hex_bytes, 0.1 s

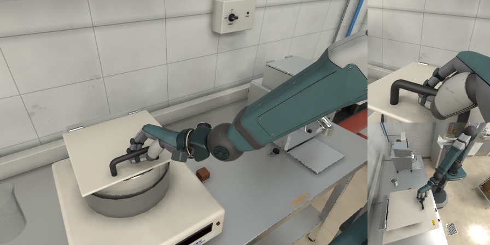R -118 401 425, -68 73 -11, -49 -34 80, 0, tips 16 46 121, 21 54 123, 4 43 119. Camera 713, 0 57 82, 100 -1 0

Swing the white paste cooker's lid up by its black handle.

84183D7B58177EB80EFFF7F98107FA800800800800800800
